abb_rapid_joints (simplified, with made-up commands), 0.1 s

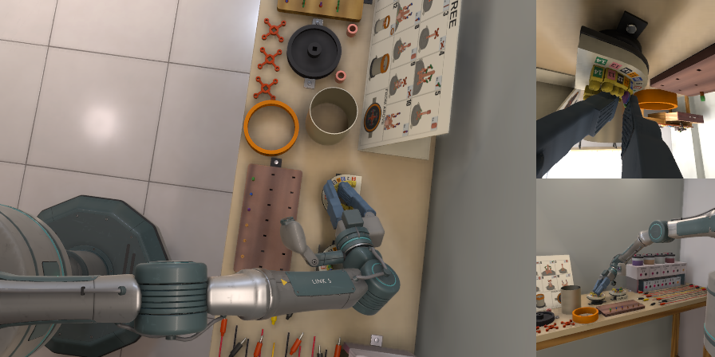R joints -8 88 37 -127 -79 66, 688 293 70, -30 74 -60, -95 -25 17, 11. Torso joints 380. Base. Camera 559 135 1301, 0 13 -99, 99 13 1
MoveAbsJ [-8.4,87.9,36.9,-127.5,-79.4,66.2], v10, fine, tool0;
g_MoveTo 11.0;
Set_torso [380.5];
Set_base [0.0,0.0,0.0];

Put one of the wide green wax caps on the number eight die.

MoveAbsJ [-8.4,87.6,37.4,-127.5,-79.1,65.9], v20, fine, tool0;
Set_base [0.0,-0.2,0.0];
